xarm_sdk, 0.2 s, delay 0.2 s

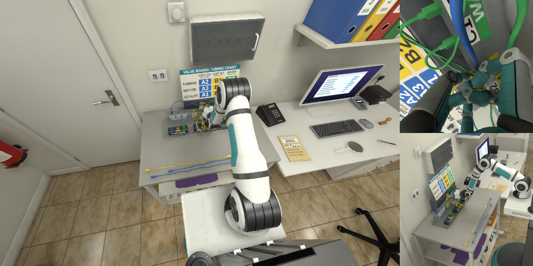R 796 -41 954, 92 -5 -38, -1 99 -16, 14, tips 0 -2 144, 26 -9 108, 16 21 108, -6 15 147, 20 7 93. Base. Camera 13 172 1732, 58 -12 -81, -20 -98 0
arm.set_servo_cartesian([795.8, -41.2, 954.0, -157.7, 65.5, -158.9])
arm.set_gripper_position(77)
arm.move_thumb(0.0, -2.2, 144.0)
arm.move_index(25.8, -8.5, 108.2)
arm.move_middle(16.0, 21.5, 107.8)
arm.move_ring(-6.0, 15.4, 146.8)
arm.move_little(20.5, 6.9, 92.6)
base.move(0.0, 0.0, 0.0)

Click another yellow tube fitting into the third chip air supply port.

arm.set_servo_cartesian([794.6, -42.9, 944.4, -156.8, 64.6, -150.8])
arm.set_gripper_position(71)
arm.move_thumb(0.0, 15.3, 130.2)
arm.move_index(26.0, -8.2, 108.5)
arm.move_middle(16.1, 21.5, 107.7)
arm.move_ring(1.3, -1.4, 137.6)
arm.move_little(19.9, 6.5, 93.7)
base.move(0.0, 0.1, 0.0)
